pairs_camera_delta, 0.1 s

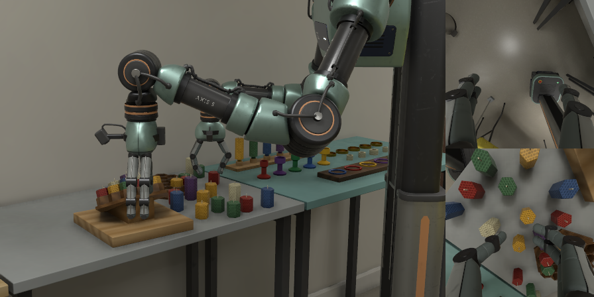R -38 61 2021, -1 97 22, -100 0 -4, 43, tips 0 -31 146, 12 30 147, -12 29 147. L -146 91 1239, 0 98 22, 2 -22 98, 126, tips 0 75 145, 12 -74 147, -12 -74 147. Base. Camera 608, 1 -98 -22

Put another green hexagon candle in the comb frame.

R: position x=+26 y=+13 z=-46 rotation rx=-0.2 ry=-6.4 rz=-1.5 thumb thumb_x=+0 thumb_y=+0 thumb_z=+0 index index_x=+0 index_y=+1 index_z=+0 middle middle_x=+0 middle_y=-1 middle_z=+0 | L: position x=+0 y=+0 z=+0 rotation rx=+0.0 ry=+0.0 rz=+0.1
